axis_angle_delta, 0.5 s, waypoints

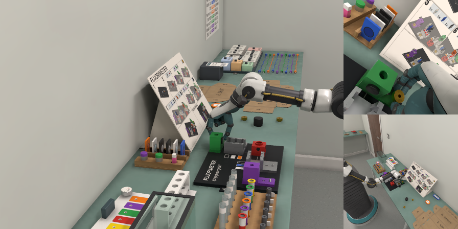R 579 -448 29, 0 0 -100, 99 -17 0, 20, tips 16 30 124, 24 65 125, 6 66 126, -10 42 56, -22 42 51. Base. Camera 577 1108 670, 10 -94 -34, -99 -10 -3

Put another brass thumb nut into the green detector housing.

position: -0.6 -2.6 0.1; rotation: 0.59 0.76 0.27 0.2; gripper: 4.1; thumb: -0.1 -1.0 0.1; index: -0.1 1.1 0.0; middle: 0.1 1.0 -0.1; ring: 0.0 -0.3 0.6; little: 0.1 -0.3 0.7
base: 0.0 0.0 0.0
